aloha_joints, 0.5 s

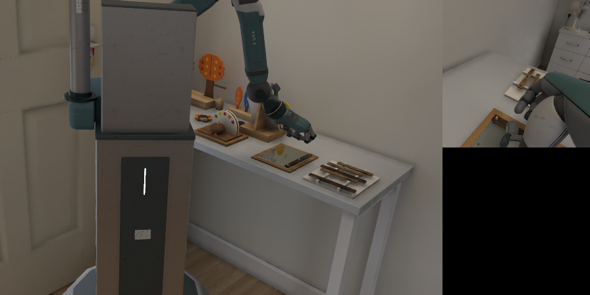R joints 99 38 129 -34 46, 17 -517 67, 38 -36 -85, -69 -72 0, 7, tips 18 31 107, 18 63 108, 6 43 74. Torso joints 606. Base. Camera -1465 115 681, 90 -22 -39, -20 -97 9
[1.720, 0.666, 2.250, -0.596, 0.804, 0.07, 0.018, 0.031, 0.107, 0.018, 0.063, 0.108, 0.006, 0.043, 0.074, 0.606, 0.000, 0.000, 0.000]

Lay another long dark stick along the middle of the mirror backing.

[1.720, 0.666, 2.250, -0.596, 0.805, 0.07, 0.018, 0.031, 0.107, 0.018, 0.063, 0.108, 0.006, 0.043, 0.075, 0.606, -0.035, -0.001, 0.059]
